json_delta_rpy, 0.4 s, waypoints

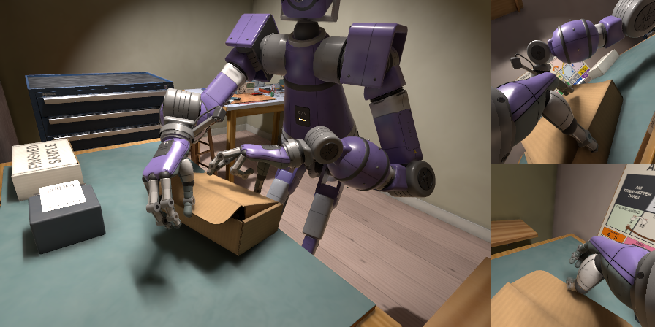R 606 53 123, 7 41 -91, 97 19 16, 31, tips 13 31 122, 24 77 125, 6 78 125, -10 41 65. L 431 27 106, 47 -36 -81, -49 66 -58, 96, tips 26 20 120, 23 -104 125, 7 -107 125, -10 -40 66. Base. Camera 893 386 419, -75 -53 -41, -59 80 5

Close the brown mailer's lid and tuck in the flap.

{"right": {"position": {"x": -23.9, "y": 3.1, "z": -20.6}, "rotation": {"roll": 0.1, "pitch": 9.3, "yaw": 0.1}, "grip": 0.71, "thumb": {"thumb_x": 5.0, "thumb_y": -36.8, "thumb_z": 1.3}, "ring": {"ring_x": 0.0, "ring_y": 0.0, "ring_z": 0.1}}, "left": {"position": {"x": 6.2, "y": -0.8, "z": 0.2}, "rotation": {"roll": -0.2, "pitch": -1.5, "yaw": -0.4}, "grip": 0.92, "thumb": {"thumb_x": -20.4, "thumb_y": -16.2, "thumb_z": 3.1}, "index": {"index_x": 0.1, "index_y": -1.9, "index_z": -0.3}, "middle": {"middle_x": 0.0, "middle_y": 0.1, "middle_z": 0.0}, "ring": {"ring_x": 0.0, "ring_y": 0.0, "ring_z": 0.1}}, "base": {"forward": 0.1, "left": 0.0, "turn_left": 0.0}}
